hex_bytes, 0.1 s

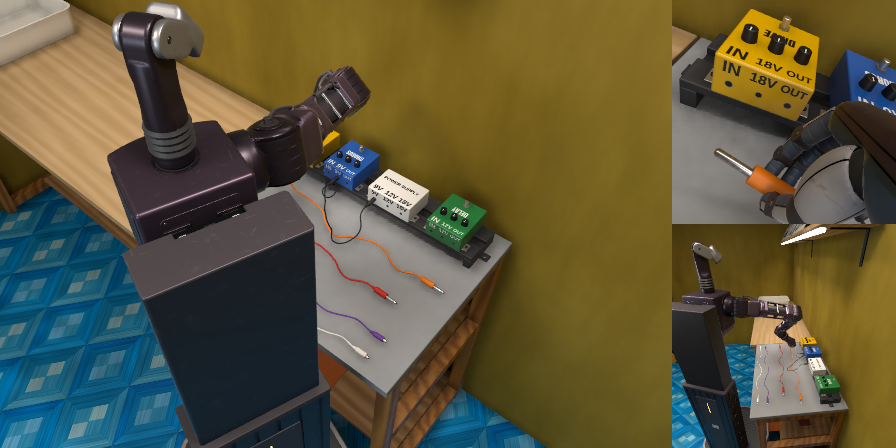R -132 1064 1160, -24 95 21, 78 6 63, 10, tips 12 29 104, 20 51 105, 5 52 104, -9 34 48, -18 34 43. Base. Camera 1136, 0 73 68, 100 0 0

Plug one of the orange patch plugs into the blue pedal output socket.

79883077D7CF8B8990FFF800800800800800800800800800800800800800800800800800800
